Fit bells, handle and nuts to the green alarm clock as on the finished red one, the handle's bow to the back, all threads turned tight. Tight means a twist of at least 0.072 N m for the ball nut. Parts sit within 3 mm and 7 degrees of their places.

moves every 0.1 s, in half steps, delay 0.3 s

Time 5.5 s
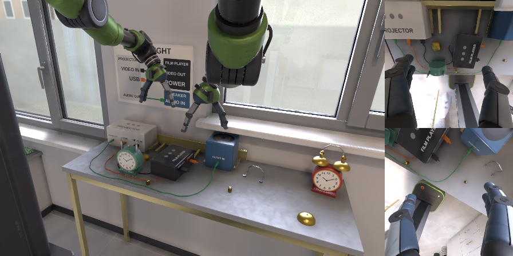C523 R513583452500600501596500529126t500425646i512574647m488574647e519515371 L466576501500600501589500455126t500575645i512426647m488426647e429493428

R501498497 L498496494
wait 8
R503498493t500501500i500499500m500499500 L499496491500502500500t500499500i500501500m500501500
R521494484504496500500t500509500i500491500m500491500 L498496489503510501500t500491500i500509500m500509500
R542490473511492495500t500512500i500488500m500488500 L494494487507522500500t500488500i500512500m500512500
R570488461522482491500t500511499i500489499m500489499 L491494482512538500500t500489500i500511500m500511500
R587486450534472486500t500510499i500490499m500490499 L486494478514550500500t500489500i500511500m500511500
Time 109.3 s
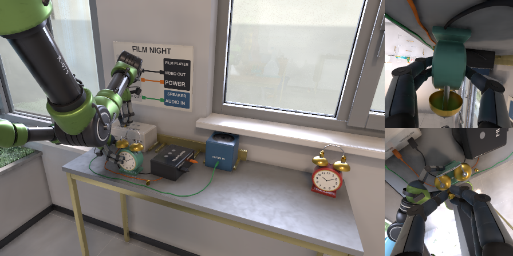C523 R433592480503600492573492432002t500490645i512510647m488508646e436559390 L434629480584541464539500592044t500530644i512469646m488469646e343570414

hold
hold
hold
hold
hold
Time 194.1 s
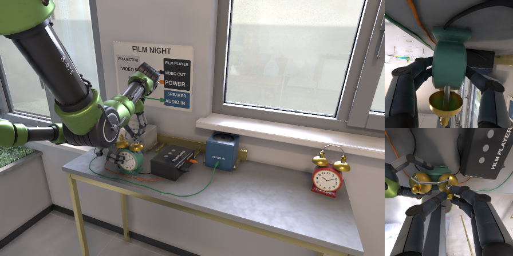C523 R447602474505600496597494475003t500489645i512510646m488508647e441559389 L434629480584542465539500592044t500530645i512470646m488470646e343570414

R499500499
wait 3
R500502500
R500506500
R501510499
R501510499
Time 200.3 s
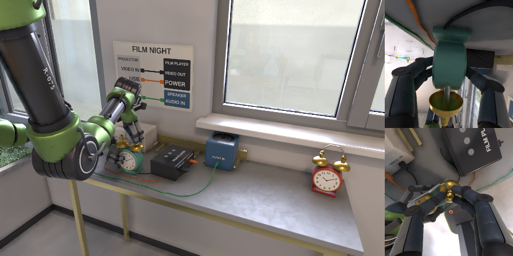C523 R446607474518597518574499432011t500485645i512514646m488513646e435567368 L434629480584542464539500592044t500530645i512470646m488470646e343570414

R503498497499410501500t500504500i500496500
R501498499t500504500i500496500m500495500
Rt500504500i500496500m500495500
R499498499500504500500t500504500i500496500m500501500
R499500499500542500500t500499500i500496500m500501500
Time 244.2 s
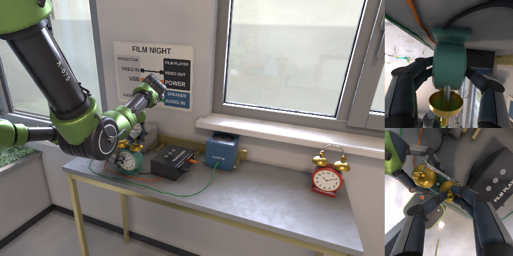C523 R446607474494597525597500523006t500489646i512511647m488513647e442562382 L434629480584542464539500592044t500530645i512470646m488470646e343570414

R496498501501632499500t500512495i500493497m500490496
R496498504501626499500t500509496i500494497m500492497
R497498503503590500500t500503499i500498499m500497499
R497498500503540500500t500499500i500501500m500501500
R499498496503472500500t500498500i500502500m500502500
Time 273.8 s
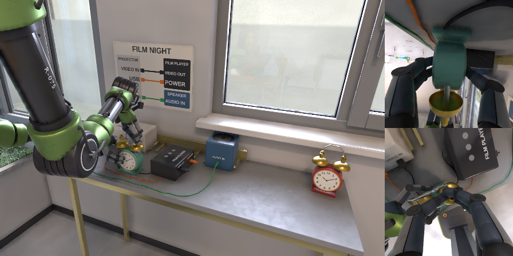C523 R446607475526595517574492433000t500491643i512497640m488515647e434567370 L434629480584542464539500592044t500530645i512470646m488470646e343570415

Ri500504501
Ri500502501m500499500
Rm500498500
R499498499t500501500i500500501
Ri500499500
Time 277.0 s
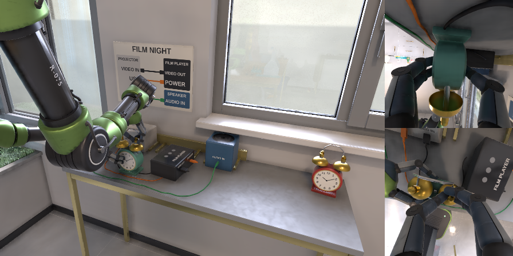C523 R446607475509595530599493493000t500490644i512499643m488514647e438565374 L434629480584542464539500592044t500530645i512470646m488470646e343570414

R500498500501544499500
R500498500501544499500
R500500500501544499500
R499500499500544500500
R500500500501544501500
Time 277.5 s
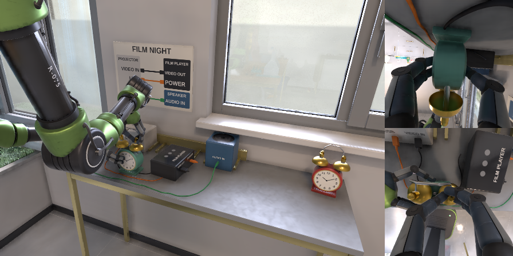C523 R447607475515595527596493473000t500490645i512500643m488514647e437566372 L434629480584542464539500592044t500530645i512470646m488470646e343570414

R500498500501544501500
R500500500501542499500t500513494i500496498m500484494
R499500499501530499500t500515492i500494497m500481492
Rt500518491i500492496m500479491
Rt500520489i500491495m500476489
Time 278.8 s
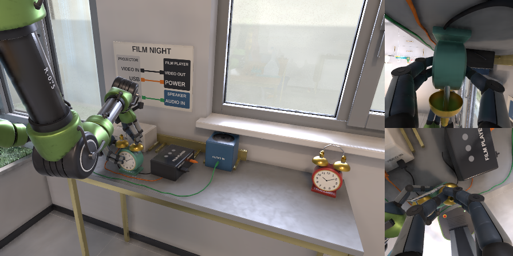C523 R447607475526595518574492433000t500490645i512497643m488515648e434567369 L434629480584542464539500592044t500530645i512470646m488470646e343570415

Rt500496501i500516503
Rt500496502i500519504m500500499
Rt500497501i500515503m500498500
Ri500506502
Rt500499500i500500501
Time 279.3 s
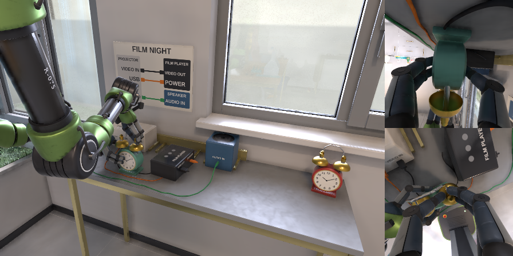C523 R447607475526595518574493433012t500485645i512508644m488519647e434567369 L434629480584542464539500592044t500530645i512470646m488470646e343570415

hold
Ri500499500
hold
R500498500500498500500
R501498499499484501500
R500498497499466501500
R500500497500444500500
R500498497500428500500
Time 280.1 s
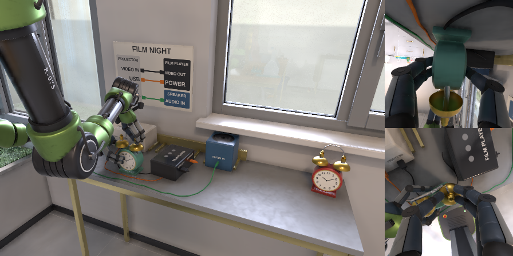C523 R447607475526595518574493433018t500483645i512517647m488517647e434567369 L434629480584542464539500592044t500530645i512470646m488470646e343570415

R500498497500418500500
R499496499500420500500
R499498499499442501500
R499498499499470501500
hold
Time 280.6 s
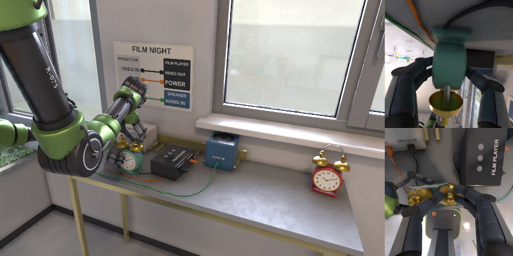C523 R447607475517595527594492468018t500483645i512517647m488517647e437566371 L434629480584542464539500592044t500530645i512470646m488470646e343570415

hold
hold
R500500500
Rt500504500i500495500m500495500
Rm500494500
Rt500505500i500495500m500494500
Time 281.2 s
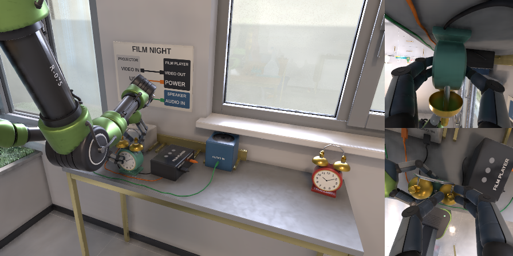C523 R446607475509595530599493493018t500483645i512517647m488517647e438565374 L434629480584542464539500592044t500530645i512470646m488470646e343570414

Rt500505500i500494500m500500499
Rt500505500i500495500m500500499
Rt500501500i500499500m500497499
Rt500510495i500491496m500488496
Rt500519489i500483491m500480492
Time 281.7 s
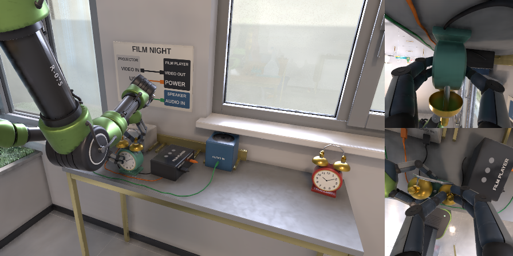C523 R447607475509595529599493492008t500488646i512511647m488515647e438565375 L434629480584542464539500592044t500530645i512470646m488470646e343570414

R500500500500502500500t500526484i500477488m500476489
R501500499500514500500t500522488i500487494m500477490
R503498500501528499500t500521488m500476489
R503498500503540500500t500522487i500493496m500475488
R501498501503544500500t500523487
R503498500501546501500
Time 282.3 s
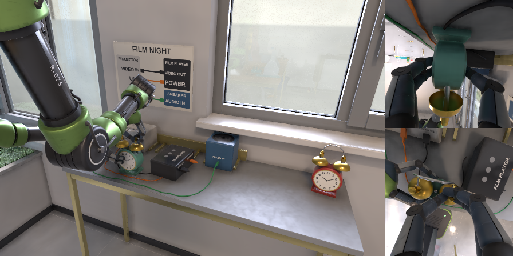C523 R446607475510595529599493490000t500491644i512497641m488514647e438565374 L434629480584542464539500592044t500530645i512470646m488470646e343570414

R501498499500544500500
R501498499500544500500
R501498499500544500500
R501498499501546499500
R501498499501544499500
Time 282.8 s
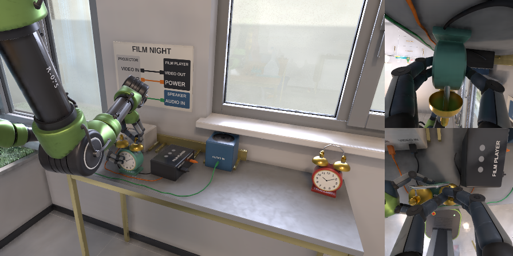C523 R447607475518595525592493461000t500492644i512497641m488514647e436566371 L434629480584542464539500592044t500530645i512470646m488470646e343570414

R500498497503530500500
R500498497501516501500
hold
hold
R501500499
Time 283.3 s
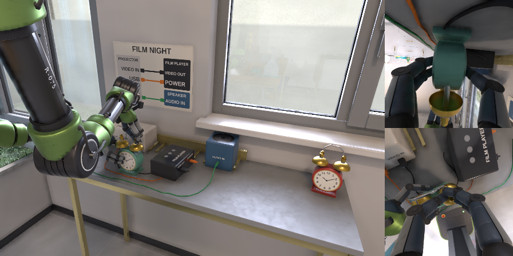C523 R447607475526595518575492435000t500492644i512497641m488515647e434567369 L434629480584541464539500592044t500530645i512470646m488470646e343570414

Rt500517491i500495497m500480491
Rt500506498i500498499m500493498
Rt500499500i500501500m500501500
Rt500498500i500502500m500502500
Rt500497499i500504500m500503499
Rt500497500i500505501m500504500
Rt500496501i500513504m500503500
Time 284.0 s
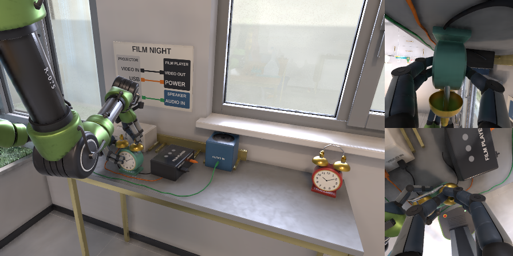C523 R447607475526595518574493433000t500490644i512497641m488516648e434567369 L434629480584542464539500592044t500530645i512470646m488470646e343570415

Rt500496501i500516505m500499500
Rt500496501
hold
hold
Ri500502501
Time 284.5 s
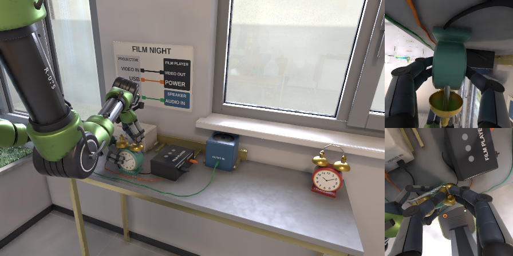C523 R447607475526595518574493433013t500485645i512511645m488519647e434567369 L434629480584542464539500592044t500530645i512470646m488470646e343570415

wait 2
R499498499500484500500
R500500497500466500500
R500500497500442500500
R500500497500426500500
R500500497500418500500
R499498499500420500500
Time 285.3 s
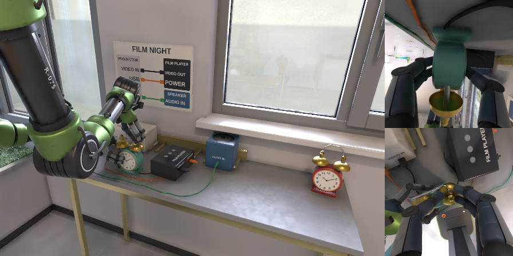C523 R447607475524595520579493439017t500483645i512517647m488517647e435567369 L434629480584542464539500592044t500530645i512470646m488470646e343570415

R499498499500444500500
R500498500499470501500
hold
hold
hold
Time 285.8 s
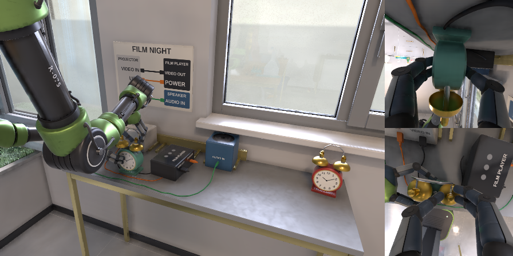C523 R446607475511595530599492488017t500483645i512517647m488517647e438566373 L434629480584542464539500592044t500530645i512470646m488470646e343570414

hold
Rt500503501i500496500m500495500
Rt500504501i500495500m500494500
Rt500505500i500495500m500494499
Rt500506500i500495500m500499499
Rt500506500i500495500
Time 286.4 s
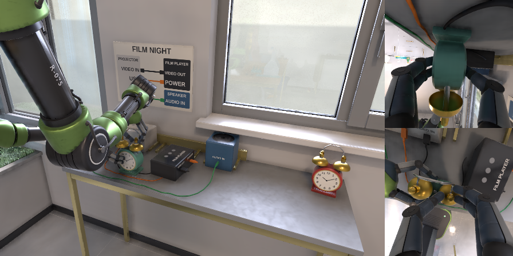C523 R447607475509595530599493493014t500484646i512515647m488516647e438565375 L434629480584542464539500592044t500530645i512470646m488470646e343570414

Rt500501499i500499499m500498499
Rt500510495i500491496m500489496
Rt500520489i500483492m500481493
R500500500500502500500t500527484i500478489m500476489
R500500500500514500500t500525485i500485492
R501498499500528500500m500475489
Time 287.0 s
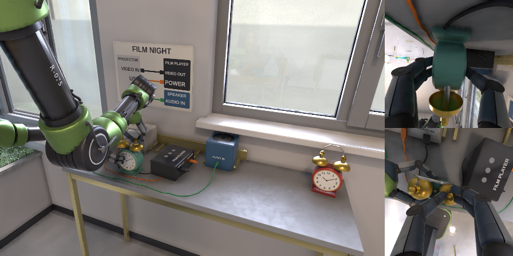C523 R447607475509595529599493492007t500489646i512511647m488515647e438565375 L434629480584542464539500592044t500530645i512470646m488470646e343570414

R501498499501540499500i500493496m500475488
R501498499501544499500
R501498501503546500500
R503498500501546501500
R501498499501546501500
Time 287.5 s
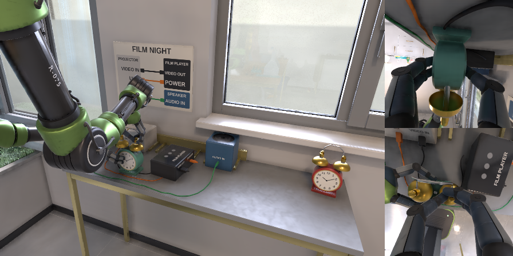C523 R446607475513595528598493480000t500492644i512497641m488514647e437566373 L434629480584541464539500592044t500530645i512470646m488470646e343570414

R501498499500544500500
R501498499501544499500t500522487m500475488
R501498499501542499500
R501498499500530500500
R500498497500516500500
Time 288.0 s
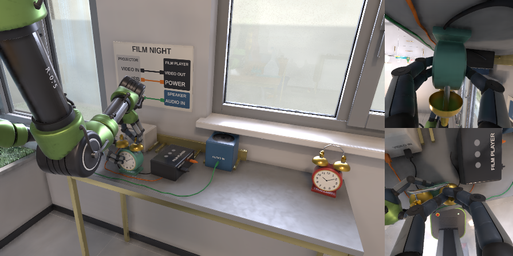C523 R447607475521595522586493449000t500492644i512497640m488514647e435567370 L434629480584542464539500592044t500530645i512470646m488470646e343570414

hold
hold
Rt500522488m500473487
Rt500517491i500495497m500479491
Rt500506497i500498499m500493497
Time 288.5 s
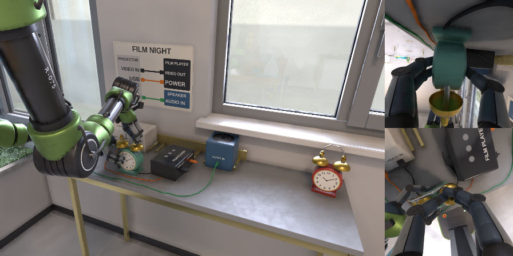C523 R447607476526595518574492434000t500492644i512497640m488515647e434567369 L434629480584541464539500592044t500530645i512470646m488470646e343570415

Rt500499500i500501500m500501500
Rt500498500i500502500m500502500
Rt500497500i500504501m500503500
Rt500497500i500505501m500504500
Rt500496501i500513504m500502500
Rt500496501i500516505m500499499
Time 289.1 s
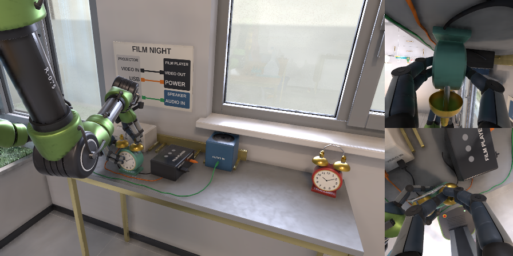C523 R447607475526595518574492433001t500489644i512498640m488517647e434567369 L434629480584542464539500592044t500530645i512470646m488470646e343570414

Rt500496501i500515504
Ri500508502
Ri500503501m500499500
Rt500499500m500499500
hold
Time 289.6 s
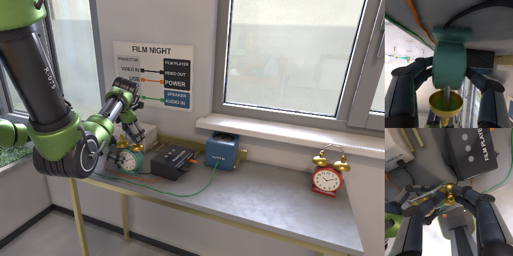C523 R447607475526595518574492433016t500484645i512515646m488518647e434567369 L434629480584542464539500592044t500530645i512470646m488470646e343570415

hold
R500500500500484500500
R499500499500466500500
R500500497500444500500
R500500497501428501500
R500498497501418501500
R499498499500418503500
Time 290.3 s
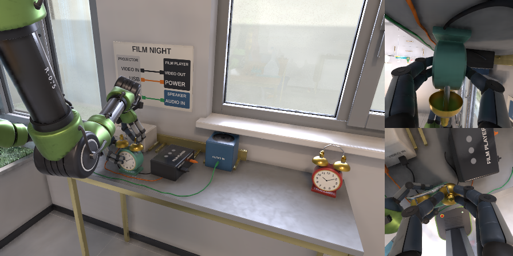C523 R447607475524595521581492442018t500482645i512517646m488517647e435567369 L434629480584542464539500592044t500530645i512470646m488470646e343570415

R499498499499442501500
hold
hold
hold
R500498500500500500500
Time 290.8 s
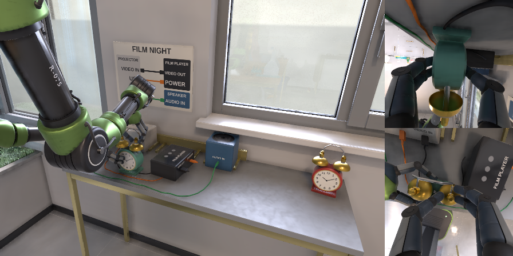C523 R446607475509595530599493491018t500482645i512517646m488517647e438565374 L434629480584542464539500592044t500530645i512470646m488470646e343570414

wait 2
R501500499
Rt500503500i500497500m500496500
Rt500504500i500496500m500495500
Rt500504500i500496500m500495500
Rt500504500i500496500m500500499
Rt500504500i500496500m500501499
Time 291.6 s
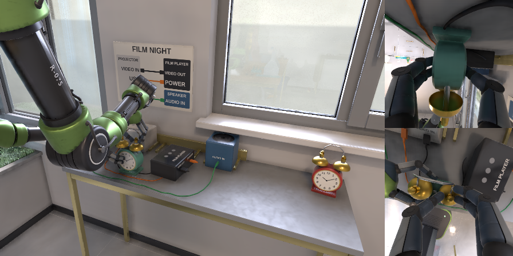C523 R447607475509595530599493493015t500484645i512516646m488516647e438565375 L434629480584542464539500592044t500530645i512470646m488470646e343570414

Rt500502500i500496500
Rt500501500i500499500m500499500
Rt500510495i500492496m500491497
Rt500520490i500484493m500483494
Rt500526484i500479489m500479490
R501498499500502500500t500524486i500484492
R501498499500514500500i500492496m500478490
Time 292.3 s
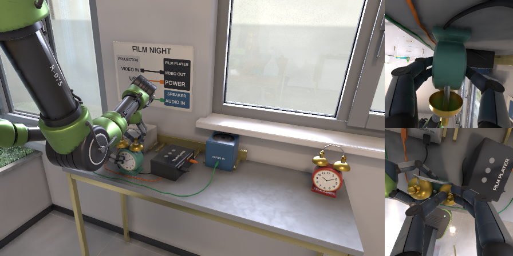C523 R447607475509595530599493492008t500488645i512511647m488515646e438565374 L434629480584542464539500592044t500530645i512470646m488470646e343570414

R503498500501528499500m500477490
R503498500501540499500
R503498500501544499500
R503496500500546500500
R503496500500546500500
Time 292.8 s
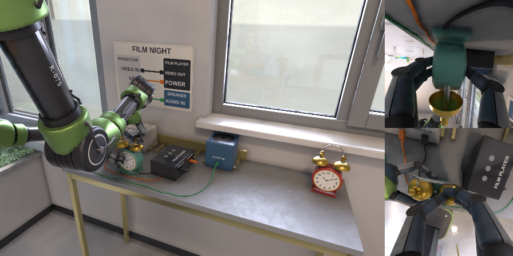C523 R446607475511595529599493486000t500491643i512498641m488514646e438566374 L434629480584541464539500592044t500530645i512470646m488470646e343570414

R501498499501546501500
R501498499503544500500
R500498497503544500500
R500498497500542500500
R500498497500532500500t500521489m500476489
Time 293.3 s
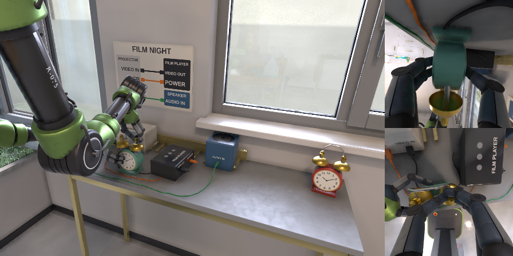C523 R447607476520595523589492455000t500492643i512497641m488514646e436567371 L434629480584541464539500592044t500530645i512470646m488470646e343570414

hold
hold
hold
hold
Rt500511495i500497498m500487495
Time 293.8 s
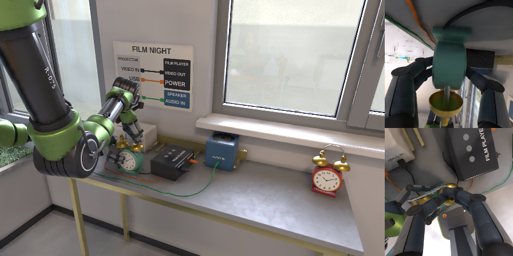C523 R447607476526595518574492433000t500492643i512497641m488515647e434567369 L434629480584541464539500592044t500530645i512470646m488470646e343570414

Rt500499500i500499500m500499500
Rt500499500i500502500m500501500
Rt500498500i500503500m500502500
R501500499t500497499i500504500m500504499
Ri500504501
Ri500504501m500501500
Rt500499500m500498500
Ri500501500
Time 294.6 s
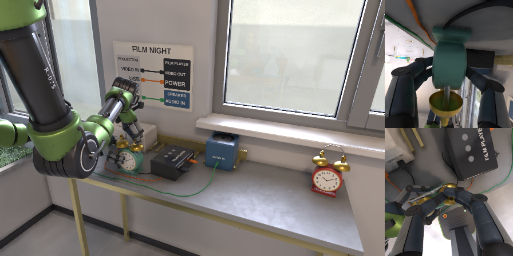C523 R447607475526595518574493433003t500488644i512500640m488518647e434567369 L434629480584542464539500592044t500530645i512470646m488470646e343570415

Rt500498501i500507502
Rt500497502i500510504
Rt500497502i500511504
Rt500497501i500508503
hold
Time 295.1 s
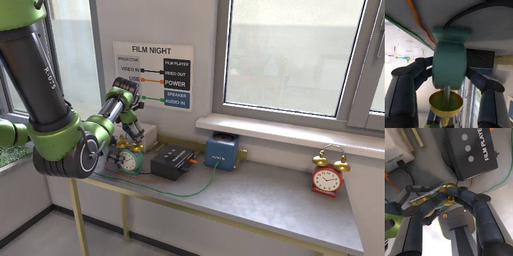C523 R447607475526595518574493433009t500486644i512506642m488517646e434567369 L434629480584542464539500592044t500530645i512470646m488470646e343570415

R499492499i500503501 Lt500486497i500512498m500512497
R499478499 L497506497t500499500i500501500m500501500
R500454494504500501500t500491500i500510500m500508500 L497504497t500501500i500499500m500499500
R503428486511498503500t500484500i500517500m500516500 Lt500502500i500497500m500497500
R506410463524496507500 Lt500503500i500496500m500496500
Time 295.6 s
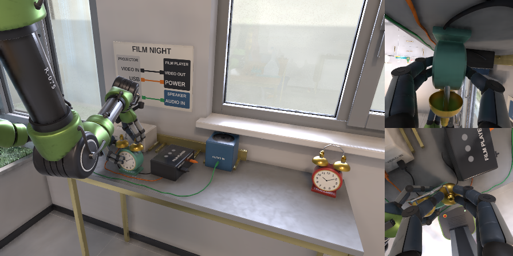C523 R447607475526595518574493433017t500482645i512516646m488517646e434567369 L434629480584542464539500592045t500531645i512469646m488469646e343570415

R509400432542492512500 Lt500508500i500492500m500492500
R513400407554492515500 L489492500t500516500i500486500m500486500
R514406394558492516500 L472484508t500513500
R513418404549494513500t500499500 L450470518t500508500m500492500
R510436424534494509500 L433460526
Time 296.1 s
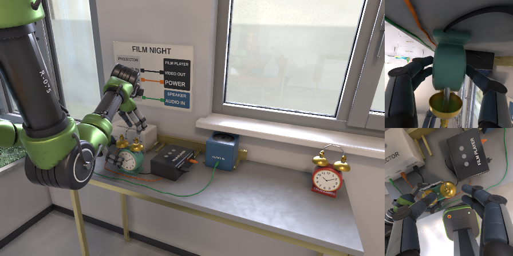C523 R448590469520592534576507435048t500467645i512532646m488532646e434569362 L434630480583542464539500592059t500538645i512462646m488462646e343570414

R506456452520496506500 L425448531499500496500
L425440531496500493500
R500492492503500500500 L430432529495500489500
L436428526495500489500
L443432522496502487500
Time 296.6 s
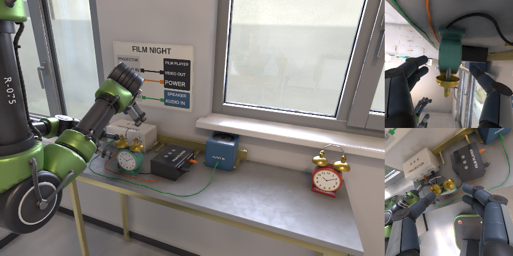C523 R450575453511580560577531444050t500466645i512533646m488533646e428570337 L422622485584541465539500592079t500549645i512453646m488452646e341570412

L452442516496502490500
L467460512
L482478507499500496500
hold
hold
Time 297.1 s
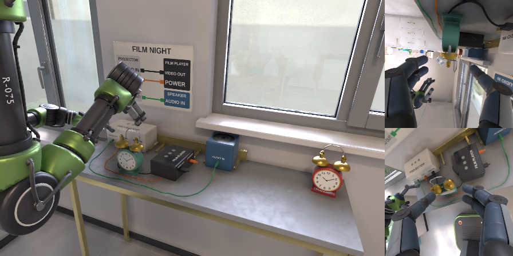C523 R450575452511579560577531444050t500466645i512533646m488533646e427570336 L409608490587533463539500592079t500549645i512453646m488452646e340570411

hold
hold
hold
hold
R500500497
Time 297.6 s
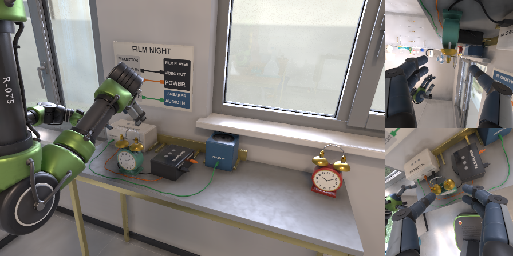C523 R450575453511579560577531444050t500466645i512533646m488533646e427570336 L408607491587532463539500592079t500549645i512453646m488452646e340570412

hold
hold
hold
hold
hold
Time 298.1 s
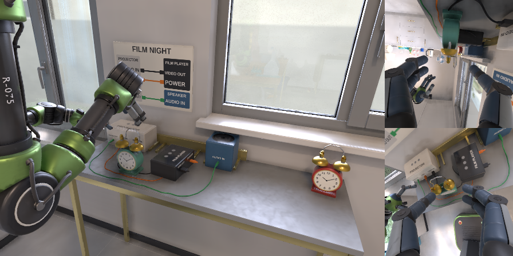C523 R450575452511579560577531444050t500466645i512533646m488533646e427570336 L408607491587532463539500592079t500549645i512453646m488452646e340570412

done
